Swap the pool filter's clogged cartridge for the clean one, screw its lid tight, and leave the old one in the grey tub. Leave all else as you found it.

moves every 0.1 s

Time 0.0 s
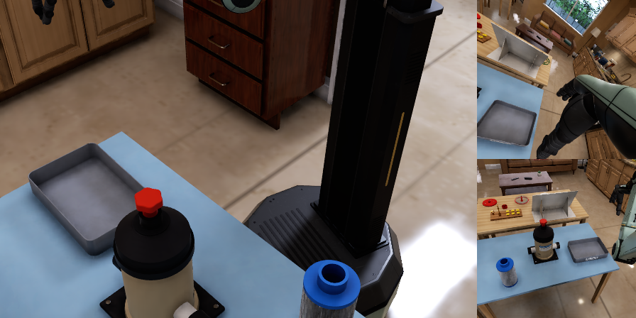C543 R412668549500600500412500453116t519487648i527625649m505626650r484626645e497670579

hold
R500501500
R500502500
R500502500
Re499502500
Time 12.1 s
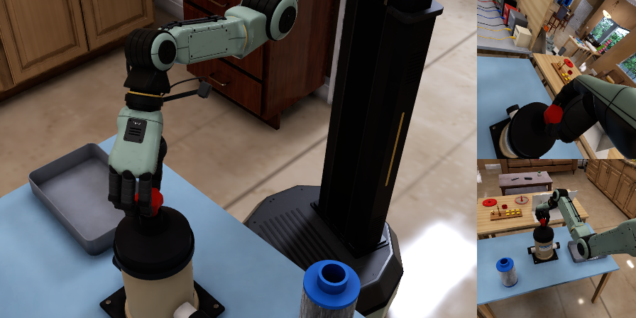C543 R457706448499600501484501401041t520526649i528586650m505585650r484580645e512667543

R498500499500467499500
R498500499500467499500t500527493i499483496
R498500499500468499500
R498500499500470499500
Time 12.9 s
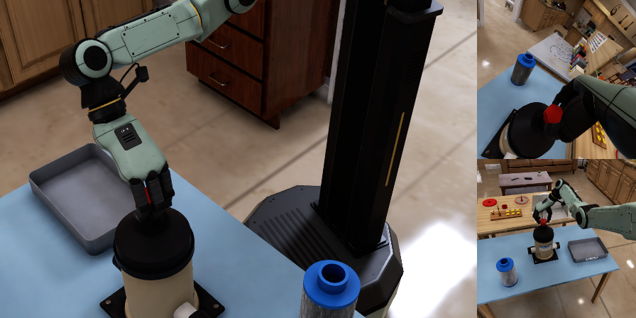C543 R456706448499600500566500425043t522524649i528587651m506586650r484580645e493644530

R499500499500488499500
Rt498500500i500501499m500502500r500502500
R500500501501499500500t498499500i500501500m500502500r500502500
Rt498496500i500504500m500505500r500506500
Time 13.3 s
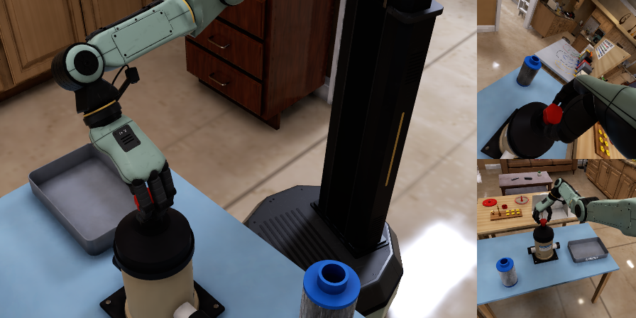C543 R456706448500600500572500430047t521523649i528589650m505588650r484582646e490637527

Rm500503500r500509500
Rt499499500i499502500m500502500r500508500
R500500500500502500500r500505500
R500500500500508500500i499499500
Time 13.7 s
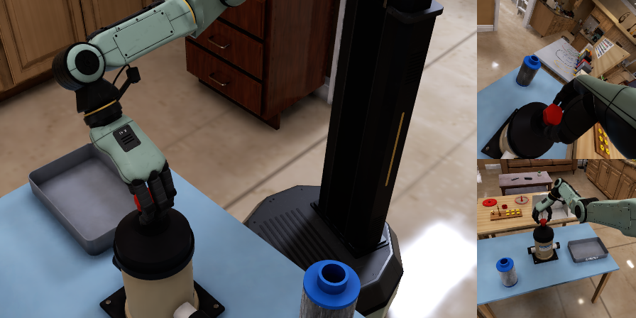C543 R456706447500600500570500428052t519521649i527592650m505590650r484591646e490638527

R501500501500515500500
R501500501500519500500
R501500501500520500500
R501500500500524500500
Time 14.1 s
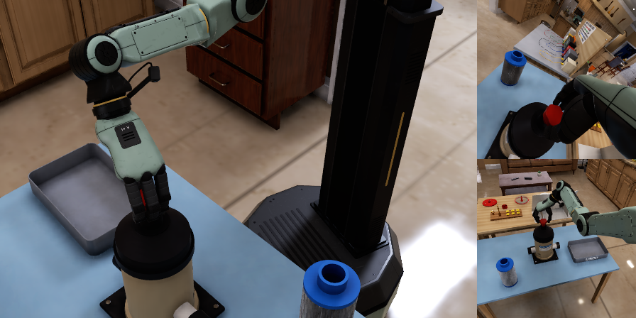C543 R456706448500600501545501411051t519521649i527591650m505590650r484591646e496650534

R500501500499530500500
R500501500499533500500
R501500500500534500500
R501500500500533500500
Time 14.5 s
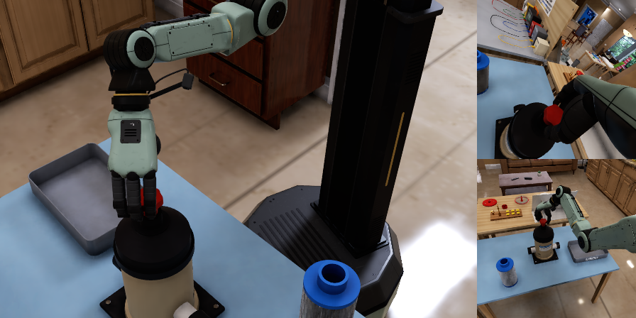C543 R457706448501600500496500400051t519521649i527591650m505590650r484591646e507663541

R501500500500533501500
R500501500500533501500
R500501500500533501500
R500500499501532501500
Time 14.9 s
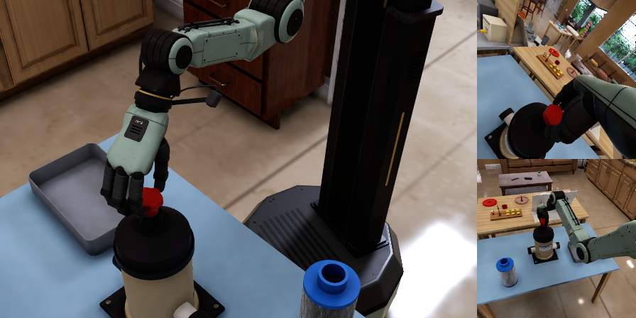C543 R457706448501600500447500415051t519521649i527591650m505590650r484591646e516669544

R501500499501532501500
R501500499501532501500
R500500500501532501500
R500500499501533500500
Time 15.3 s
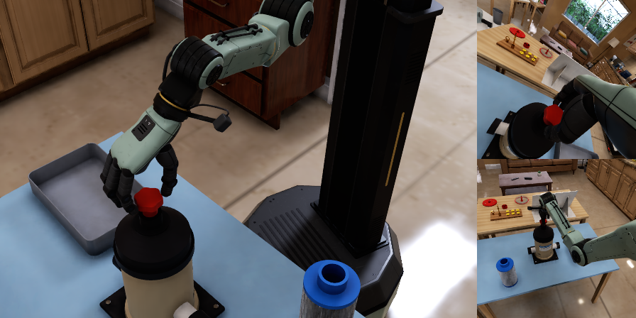C543 R456706448500600500413500451051t519521649i527591650m505590650r484591646e521669541

R500501499501534500500
R500500500501535501500
R501500500501534501500
R501500499501534500500
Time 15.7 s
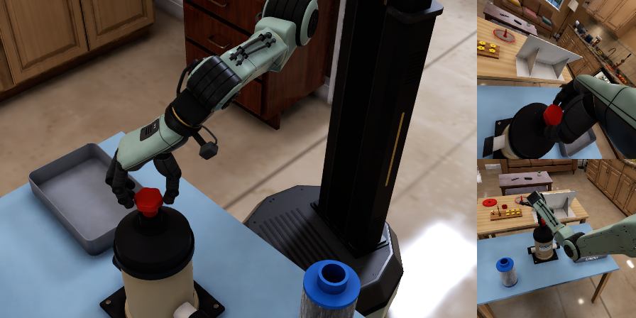C543 R457707448500600499400500502051t519521649i527591650m505590650r484591646e523663531

R500500499501535500500
R500499499501533500500t500504500i500496500m500497500r500497500
R500500500502530500500t500506500i500494500m500495500r500495500
R500499500502523500500t500506500i500494500m500495500r500495500
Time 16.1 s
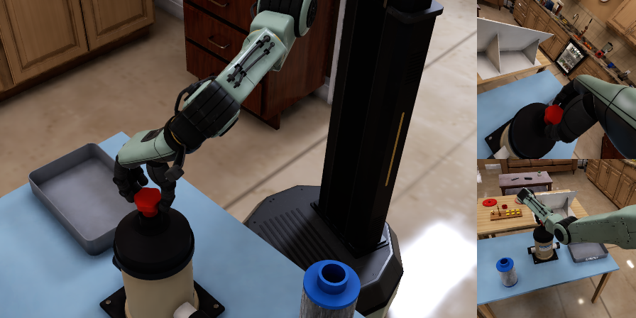C543 R456707448500600500412500548045t519524649i527587650m505587650r484588646e520649518

R501499501501512500500t500501500i500498500m500495500r500495500
R501499501500499499500t502512497i500492498m500497499r500494500
R501499501500486499500t503526493i500485496m500494498
R500499501500477500500t504539487i499477493m500490496
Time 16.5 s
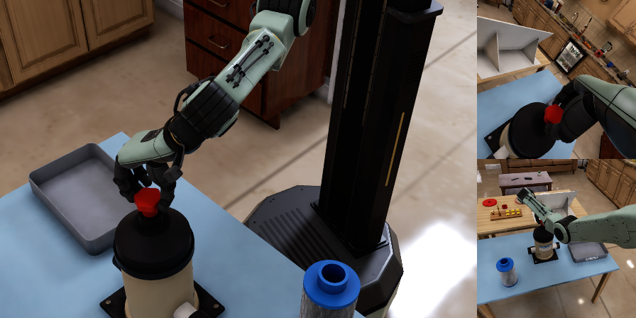C543 R457707448500600500409500541041t520526649i528587650m505586650r484581646e519649517

R500499500500472501500
R500499501500467500500t502538488i499476494m501489497r500499500
R499499501500464500500t502537488
R499499501499463500500t502536488
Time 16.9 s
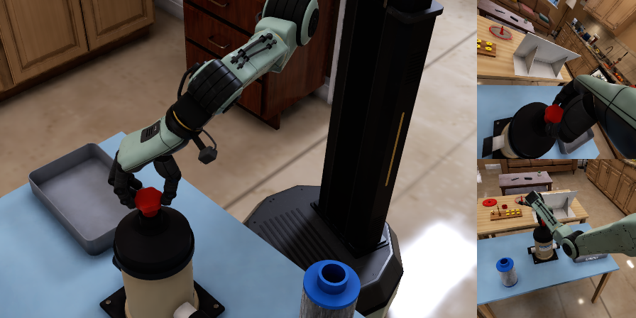C543 R457707448500600501400500491040t520527649i527587650m505585650r484580646e522662530

R499499501499464500500t502533490i500478495m500490497
R499499501500465500500t501529492i500481495m500491497
R499499500500466500500t501526493i499483496m500492497
R499499500499466499500t501523495i499484497m501493498
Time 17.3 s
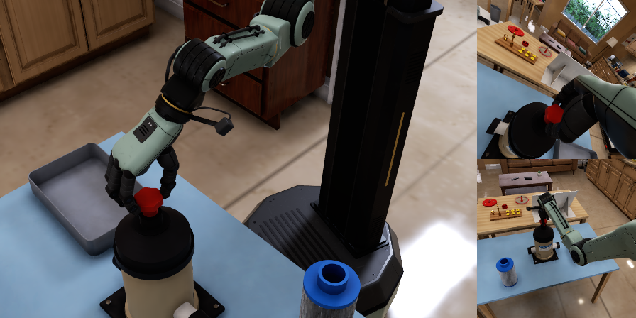C543 R457707448499600501419500441041t520526649i527587650m505585650r484580646e522669540

R499499500499467499500t501521495i499485497m501494498
R499499500499468499500t501520495
R499499500499467499500i499486496
R499499500500467500500t501522495i499485496
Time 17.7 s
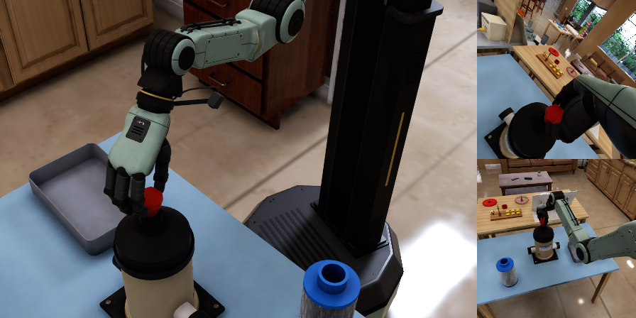C543 R457707448500600500458500409041t520526649i527586650m505585650r484580646e517669544

R499499500500467500500t501526494i499483496m500493498
R499499500500467499500t501531491i500481495m500492497
R499499500500467499500t502533490i500479495m500491497
R498499500500466499500
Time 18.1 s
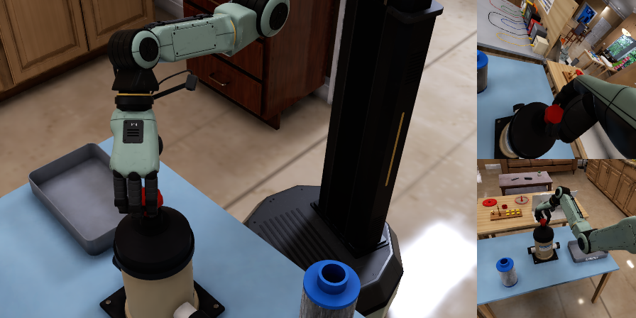C543 R457707448499600501507501400041t520526649i528586650m505585650r484580646e508664542

R499499499500467499500
R499499499500469499500
R499499499500470499500t502531491i499480495
R499499499500473499500t501516497i499490498m500496499
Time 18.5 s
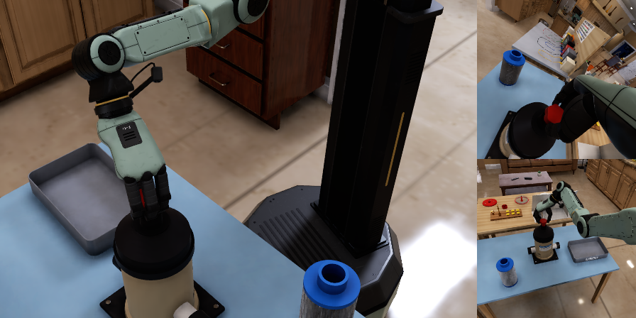C543 R457706448500600500552500415041t520526649i528586650m505585650r484580646e497652534

R499499499500476499500t499500500i500499500m500499500
R499499499500480500500t500499500i500501500m500501500r500501500
R500499499501488500500
Rt499500500i500501500m500501500r500502500
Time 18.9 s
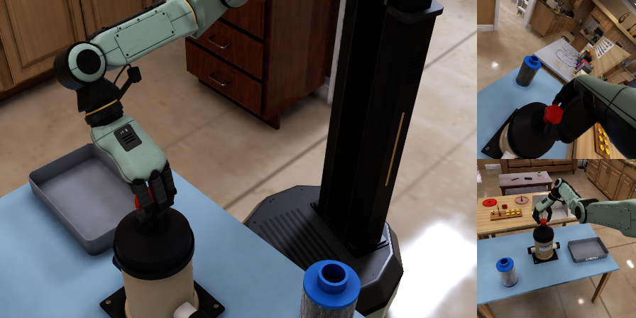C543 R457706448500600500571501430045t521523649i528588650m505586650r484581646e490639528

R500500500500507499500t499500500i500501500m500502500r500502500
R500500500500516500500t499496500i500505500m500505500r500505500
R501500501500520500500t499497499i500504500m500504500r500508500
R501500501500522500500i499502500r500508500
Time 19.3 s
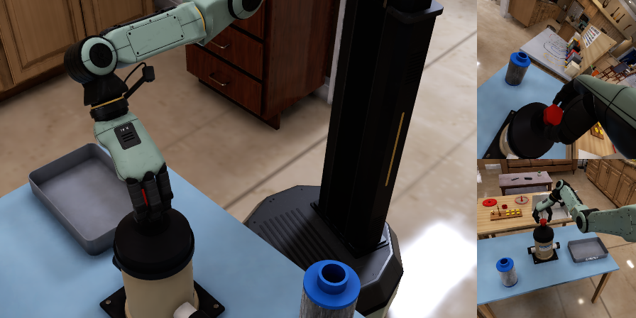C543 R457706448500600500552500415052t520520649i528592650m505590650r484588646e495648532

R500501501500527500500t499500500i499499500
R500500500500531500500t500501500
R500500500500533500500
R500500500500534501500t500501500
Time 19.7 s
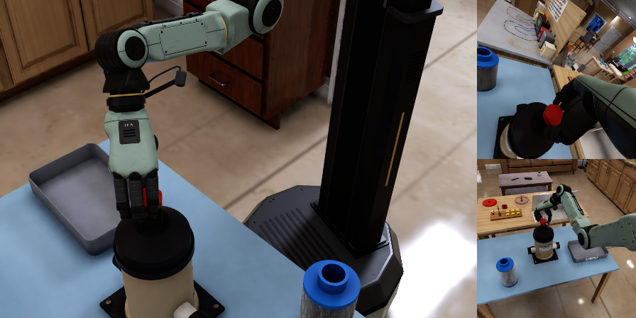C543 R456706448500600501506501400051t519521648i527591650m505591650r484591646e504661540

R501501500500533501500
R501501500500533501500
R501500499500533500500
R500500499500533500500
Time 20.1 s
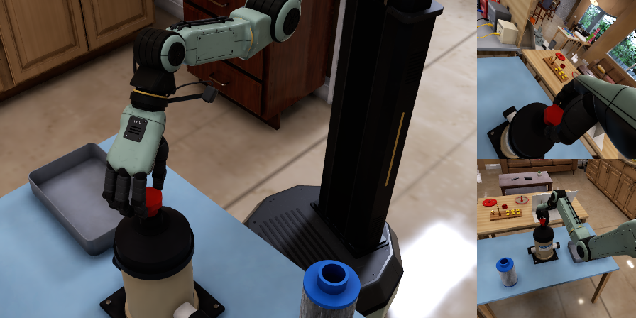C543 R457706448501600500456500410051t519521649i527591650m505591650r484591646e514668544

R500500500500532501500
R501501500500532501500
R501501500501532501500
R500500499501532501500
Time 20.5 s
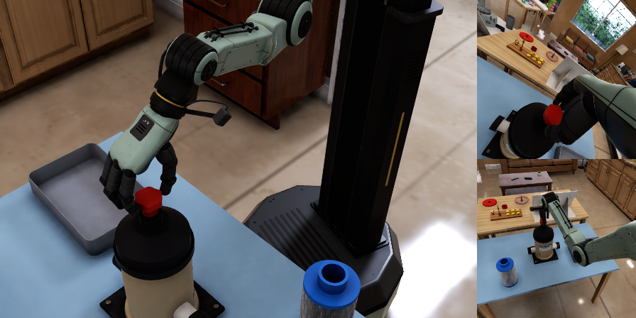C543 R457706448501600499418500442051t519521649i527591650m505591650r484591646e521669542

R500500499501533501500
R500500499501534500500
R500501500501535500500
R500500500501535500500
